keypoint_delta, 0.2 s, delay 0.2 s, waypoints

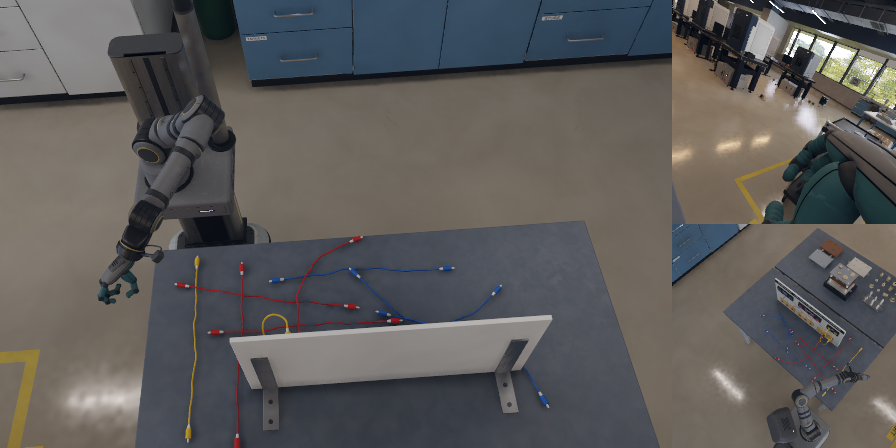R -556 1321 643, 3 91 -42, -84 -20 -50, 13, tips 14 21 90, 14 58 91, 5 37 62. Base. Camera 1574, -3 84 54, 100 3 0

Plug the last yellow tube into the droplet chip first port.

R525514468487517590501524560t500500500i500500500m500500499 B500500500
